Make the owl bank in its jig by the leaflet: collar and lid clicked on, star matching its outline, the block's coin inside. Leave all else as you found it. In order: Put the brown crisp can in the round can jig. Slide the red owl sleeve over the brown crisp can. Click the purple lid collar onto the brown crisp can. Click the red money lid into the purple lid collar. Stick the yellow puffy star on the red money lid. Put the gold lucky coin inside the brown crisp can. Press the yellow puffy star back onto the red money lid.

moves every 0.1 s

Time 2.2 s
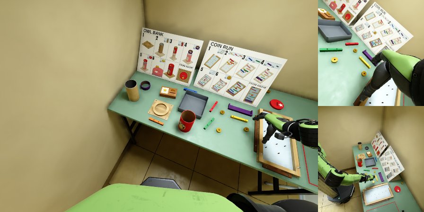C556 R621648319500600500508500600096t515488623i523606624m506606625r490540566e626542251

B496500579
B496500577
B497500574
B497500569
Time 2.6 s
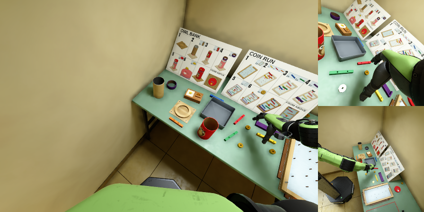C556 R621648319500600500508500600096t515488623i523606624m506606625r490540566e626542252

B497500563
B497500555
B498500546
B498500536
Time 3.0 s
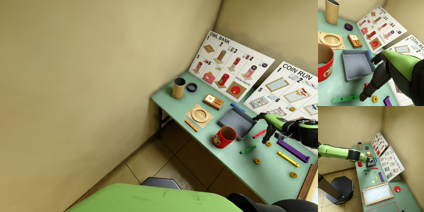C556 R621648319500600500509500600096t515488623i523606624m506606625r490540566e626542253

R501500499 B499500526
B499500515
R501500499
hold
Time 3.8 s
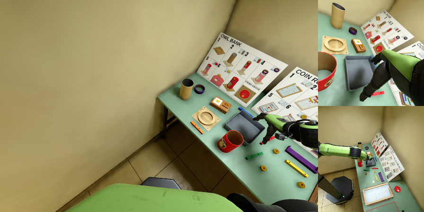C556 R621648319500600500509500600096t515488623i523606624m506606625r490540566e626542251

R500492504506502497500
R500488507509503496500
R500483509512504494500
R499479512514506493500
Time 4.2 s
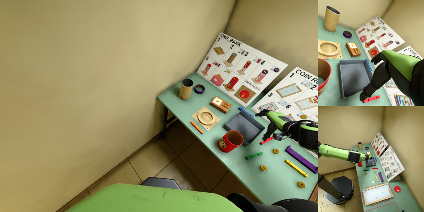C556 R622643323507599513513486598096t515488623i523606624m506606625r490540566e628547242

R497477514515507492500
R496476515514508492500
R496477516513508493500
R497478517512509494500
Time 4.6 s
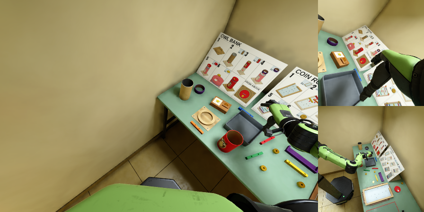C555 R621633330520593531521465591096t515488623i523606624m506606625r490540566e627565228

R497481517510510495500
R497484518508510496500
R497487520506510497500
R497491522503510499500
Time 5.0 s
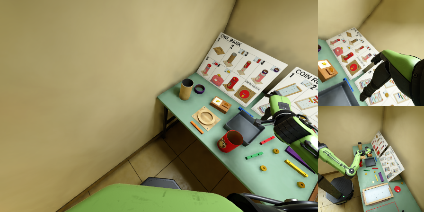C555 R620626337531587538532453582096t515488623i523606624m506606625r490540566e618590227

R497494523501509500500
R495499525499508502500
R492503527497506504500
R486508530495504505500
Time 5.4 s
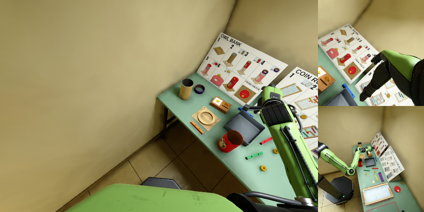C556 R618626347532589533543456579096t515488623i523606624m506606625r490540566e602611240

R480512533494501506500
R473514537493498507500
R468514538492496507500
R463512537492494507500
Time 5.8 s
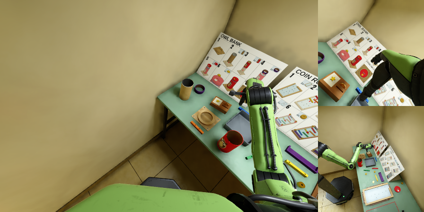C556 R608631361524594524546467583096t515488623i523606624m506606625r490540566e584620261

R460510534492493507500
R458508532493491506500
R456507531493490505500
R454504529494489505500
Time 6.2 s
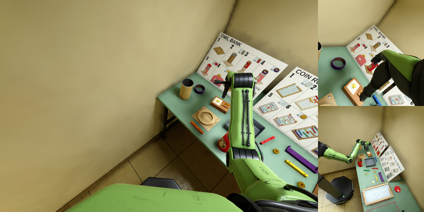C556 R588636376511598513536483592096t515488623i523606624m506606625r490540566e569619279

R453502527494489504500
R452500525494488504500
R450497524495488503500
R449495521496487503500
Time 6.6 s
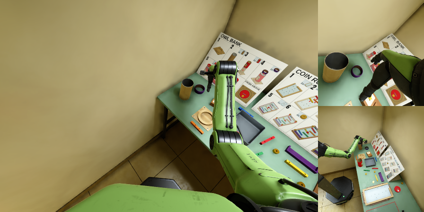C556 R567636387504600506520494598096t515488623i523606624m506606625r490540566e556613291

R449494519496487502500
R457494514497489502500
R466494510498492501500
R475495507498494501500
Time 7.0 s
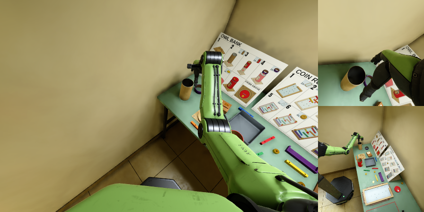C556 R549634393501600501503499600096t515488623i523606624m506606625r490540566e546607299

R482496505499495501500
R490499502
R496499501500499500500
R499499500
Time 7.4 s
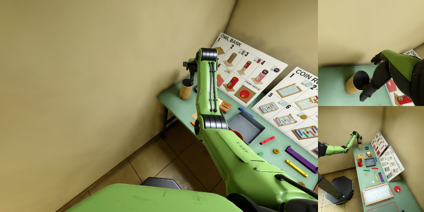C556 R544633395500600500499500600096t515488623i523606624m506606625r490540566e544605301

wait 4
R499500500
hold
hold
hold
R498510497t500505501i500492501m500495500
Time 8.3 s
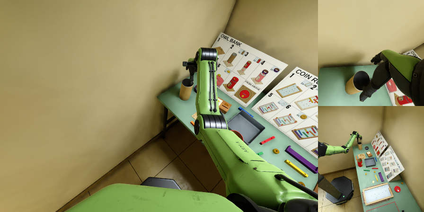C556 R543633395500600500499500600096t515488623i523606624m506606625r490540566e544605301

R497521495500499500500
R497527496t500505501i501493501m500495500
R498527498t500506500i501495500m500495500
R499524499t500506500i500495500m500495500
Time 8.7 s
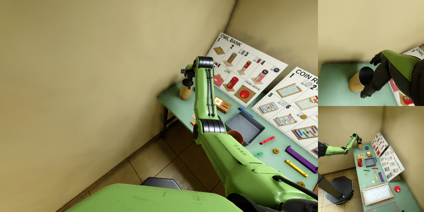C556 R542643393500600500498500600089t515495624i524596626m506600625r490540566e543608298

R500519499t500505500i500496500m500495500
R501513499t500506500i500496500m500495500
R501509500t500506500i500496500m500495500
R500505500t500506500i500496500m500495500
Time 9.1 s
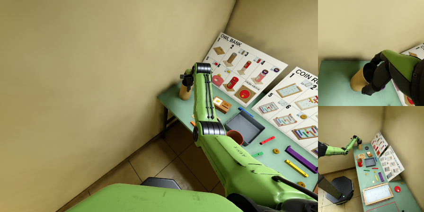C556 R542649393500600500498500600075t515502624i524590626m506593625r490540566e543609296

Rt500506500i500496500m500495500
Rt500505500i500495500m500495500
Rt500505500m500495500
Rt500499500i500501500m500495500
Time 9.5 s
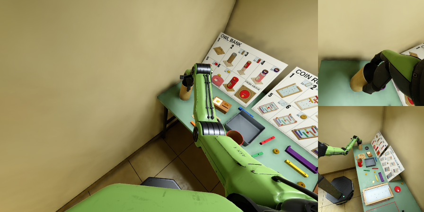C556 R542650393500600500498500600066t515506624i524587625m506587625r490540566e543610296

Rt500504500i500499500m500499500
Rt500512500i499495500m500496500r500500498
Rt501520499i499491500m500493499r500500497
R500499500t501520499i499490500m500491499r500500497
R500493500t501520498i499489499m500490498r500500497
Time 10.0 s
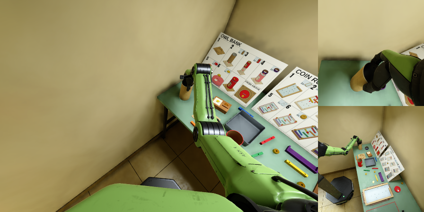C556 R542650393500600500498500600063t515509624i524587625m506587625r490540563e543610296

R500485500501500500500m500489498r500500497
R500476496503501500500r500500497
R501471491506501500500i499490500m500490499r500500497
R501473487508501500500
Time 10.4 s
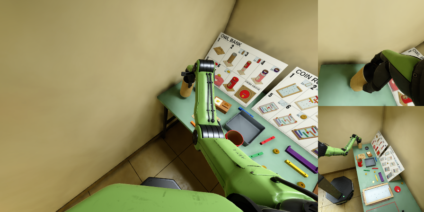C556 R543640391500600505498495600063t515509624i524586625m506586625r490540560e543612294

R502477485507501500500r500501497
R501482486505501500500
R501487490
R500494495r500501499
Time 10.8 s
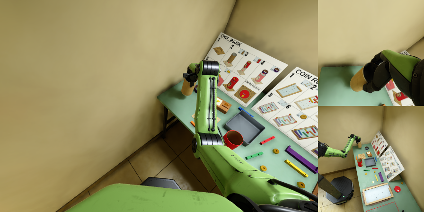C556 R543632386500599513500487599063t515509624i524586625m506587625r490541557e542616289

R500498499500500500500
hold
hold
B496500496
B485500481
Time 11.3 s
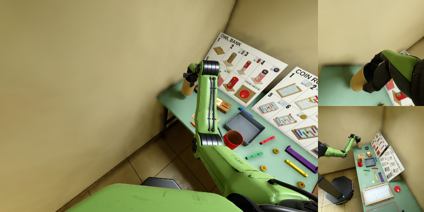C556 R543632385500599513500487599063t515509624i524586625m506587625r490542556e542616288

R501499498 B471501463
B461502448
B458502445
R500498498 B461502451
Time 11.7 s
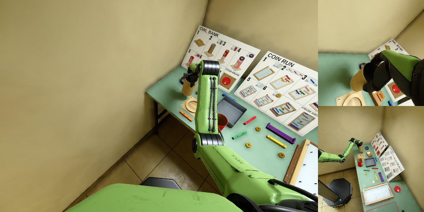C555 R543632386500599513500487599063t515509624i524586625m506587625r490542556e542616290

B472501465
B487500484
R498503505
R499503505
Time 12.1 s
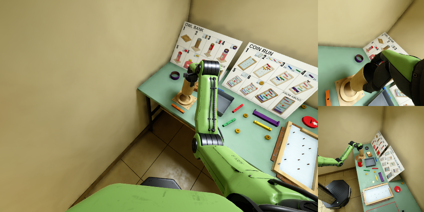C555 R543632386500599513500487599063t515509624i524586625m506587625r490542556e542616289

Rt500519498r500501499
hold
hold
hold
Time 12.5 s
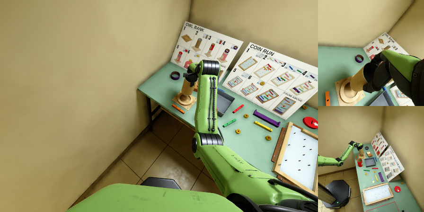C555 R543632386500599513500487599063t515509624i524586625m506587625r490543555e542616289

hold
hold
hold
R500508496501500500500
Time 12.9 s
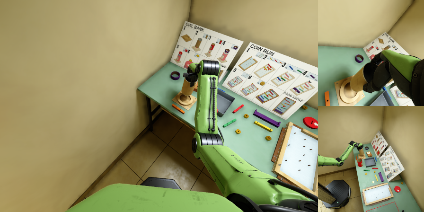C556 R543632386500599513500487599063t515509624i524586625m506587625r490543555e542616289

R500518493502500500500
R500521493503501500500
R500517495503501500500
R500513497
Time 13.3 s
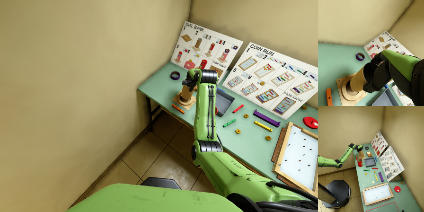C556 R543639383500599516500484599063t515509624i524586625m506587625r490543555e542621283

R500511498501500500500
hold
R500502500
hold
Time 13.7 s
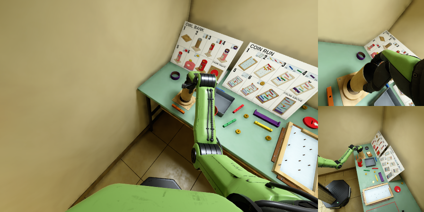C556 R543642383500599517501483599063t515509624i524586625m506587625r490543555e542622281

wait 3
R501500500
hold
R500499500500500500500
hold
hold
R498503498
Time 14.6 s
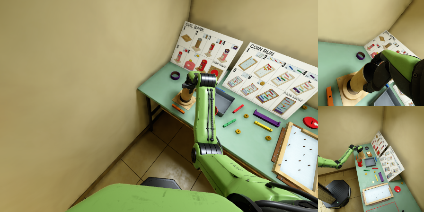C556 R544642383500599517501483599063t515509624i524586625m506587625r490543555e542621281

R496507497499500501500
R497508497
R499507498
R500505497
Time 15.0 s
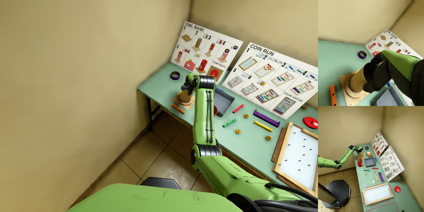C556 R542645382499599516501484599063t515509624i524586625m506587625r490543555e541622280

R500502498499500500500
R500500504495499500500
R500501510491499500500
R500503514489498500500
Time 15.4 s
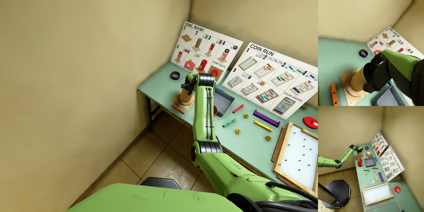C555 R542646383499600509500491600063t515509624i524586625m506587625r490543555e542620284

R500504513489498500500
R500506508493499500500
R500507503
R500505500
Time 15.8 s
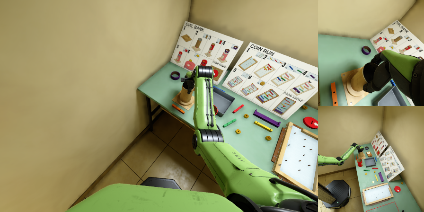C556 R542649386500600499498501600063t515509624i524586625m506587625r490543555e543614291

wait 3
R500500500t500510500i500495500m500495500
R500499500t500501500i500500501m500500501
Rt500499500i500502500m500501500
R500498500t500497500i500502500m500502500
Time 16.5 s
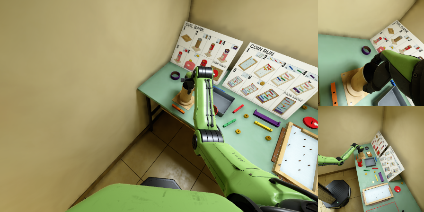C556 R542649386500600499499501600065t515508624i524588626m506588626r490543555e543614291

R500495500t500497500i500503499m500503499
R500491500t500492500i500507500m500508500r500499503
R500485500t500485500i500515500m500515500r500499505
R500480500t500484498i500514499m500515500r500499505
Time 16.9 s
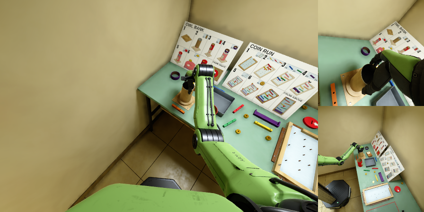C556 R543645386500600499499501600085t514498625i524597626m506597626r490542558e543614292

R500477500500499500500r500499505
R499478500500499499500r500499505
R499481500m501501500r500499504
R500486500r500499503
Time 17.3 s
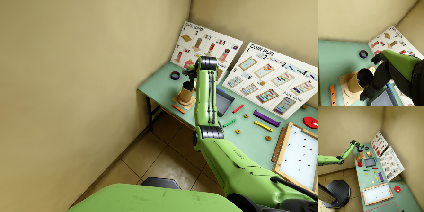C556 R542637386500600499497501600096t515488623i524605624m506607625r490541564e542612294

R500493500500500500500
hold
hold
R505500492500501500500
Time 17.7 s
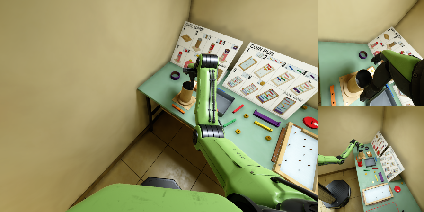C556 R542634386500600499497501600096t515488623i524605624m507607625r490540566e543611294

R511500483500503500500
R517501474500506500500
R521501468500508500500
R524501464500509500500
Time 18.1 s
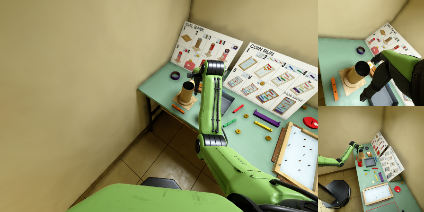C556 R549634376500600500505500600096t514487623i524605624m507607625r490540566e546618287

R525501462500510500500
R525501461500511500500
R525502462499512500500
R522502467499511500500
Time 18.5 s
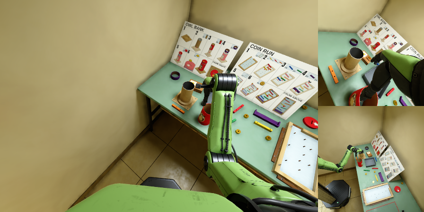C556 R560635360500600500522500598096t514487623i524605624m507607625r490540566e554625274

R519502473499510500500
R515503479499508500500
R511504484500506500500
R507505489500504500500
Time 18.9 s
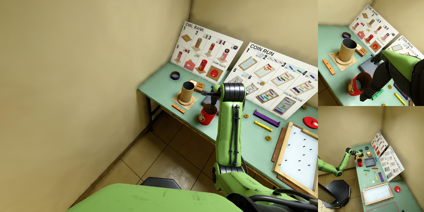C556 R566636350500600500534500594096t514487623i524605624m507607625r490540566e560628265

R505504493
R503503496499501500500
hold
R500500500500500500500
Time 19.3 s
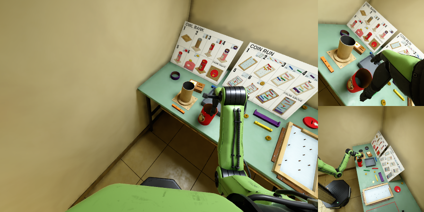C556 R568637348500600500536500593096t514487623i524605624m507607625r490540566e561628263

hold
R500501500t501509502i500494501m500496500
R500509501t501511502i500492501m500495500
R500518502500499500500i500493501
R500524502500498500500t500506500i500495500m500495500
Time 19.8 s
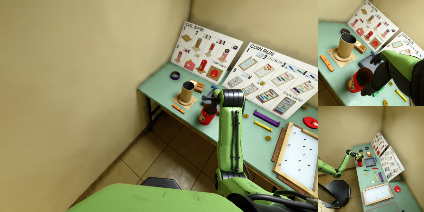C556 R568642348500600500535500594087t516498625i524597626m507602625r490540566e561629261

R500525501t499504500i500495500m500495500
R500522501500499500500t499505500m500495500
R499517500500499500500t500506500i500496500m500495500
R499512500t500505500i500495500m500495500
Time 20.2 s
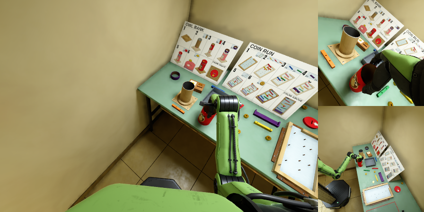C556 R568651349500600500533500594074t515504624i524591625m507595625r490540566e559630258

R500509500t500505500m500495500
R500505500t500499500i499500500m500495500
Rt500499500i500501500m500495500
Rm500499500
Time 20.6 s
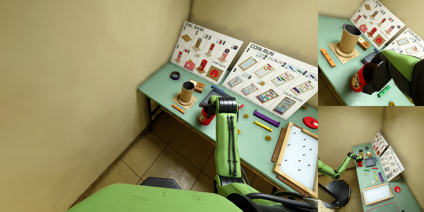C556 R568653349500600500533500594072t515504624i524591625m506590625r490540566e559631257

Rt500507500i500497500m500499500
Rt501514500i499493500m500496500r500500497
Rt501519499i499491500m500493499
Rt501516499m500492499r500500497
R500494500t500517499i500490500m500491499r500500497
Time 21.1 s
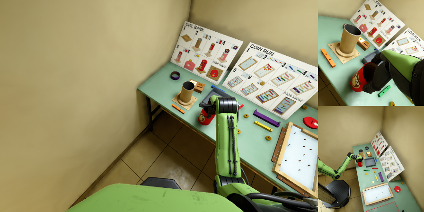C556 R568653349500600500533500594068t515507624i524589625m506590625r490540563e559631257

R500487500
R499477502r500500497
R498469503501500500500r500501497
R494462506502498499500
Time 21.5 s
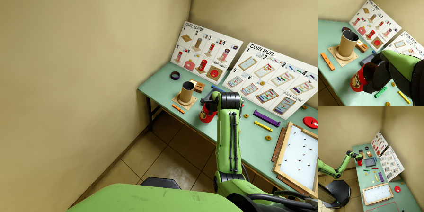C556 R567644349501600500534499594067t514507624i524589625m507590625r490541559e560629261

R490459510503496499500
R486459516505493499500t502516499i499491500r500501498
R482462521505491499500
R479467525505490499500
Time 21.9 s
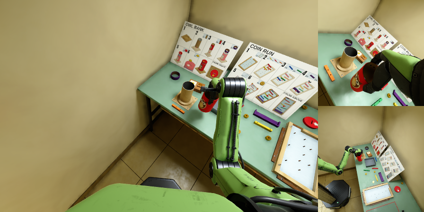C556 R562626356502600507524493597067t515507624i524589625m507590625r490542557e556626272

R476471528506489499500r500501499
R474475530506489499500
R474477531506490500500
R476482529504491500500
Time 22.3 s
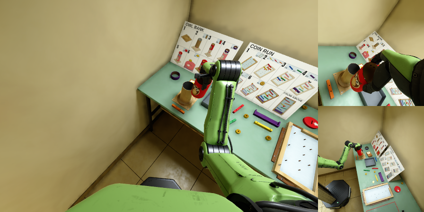C556 R551615369501599516509484598067t515507624i524589625m507590625r490543556e548620284

R479488525503493500500
R483495519502495500500
R487501514502496500500
R492505509
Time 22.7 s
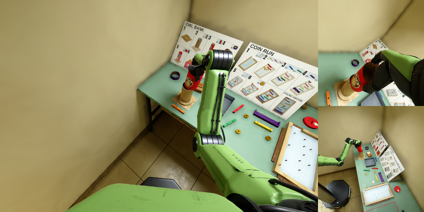C556 R544612378500598519500481598067t515507624i524589625m507590625r490543556e542616289

R496507504
R498505501500500500500
R499502500
hold
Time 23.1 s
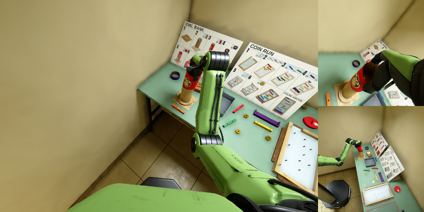C556 R543614379500598519499481598067t515507624i524589625m507590625r490543556e541616289

R500500500500500500500
R500500500
R500502501
R499505502
R499508502
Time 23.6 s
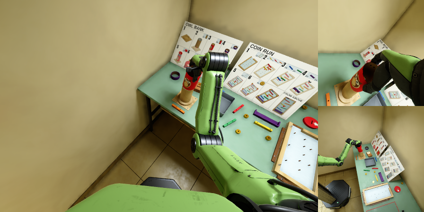C556 R542616380500598519499481598067t515507624i524589625m507590625r490543556e541616289

R500508502
R500505503499500500500
R500502506t500517499
R499501511495499500500
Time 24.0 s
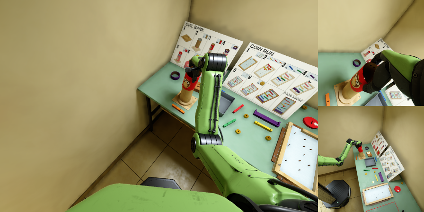C556 R542618381500598518499482598067t515507624i524589625m507590625r490543556e541616289

R499501514490498499500
R500502515488498499500
R500504514488499499500
R500506507492499500500
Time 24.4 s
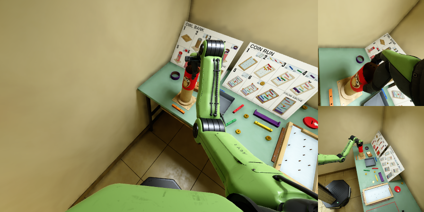C556 R542619387500600501496499600067t515507624i524589625m507590625r490543556e543607299

R500507501
R500506498
hold
hold
hold
